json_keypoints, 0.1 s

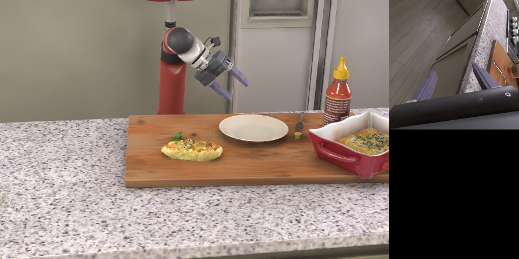R 476 -202 959, 63 43 -65, 74 -7 67, 77. Camera 1378 -1651 1539, -54 75 -39, 80 59 2
{"arm": {"points": [400.6, -253.1, 1037.1, 440.3, -198.3, 926.7, 512.0, -205.0, 991.9]}}

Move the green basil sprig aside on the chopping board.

{"arm": {"points": [390.2, -291.7, 1030.0, 453.6, -231.9, 934.8, 513.4, -270.8, 997.7]}}
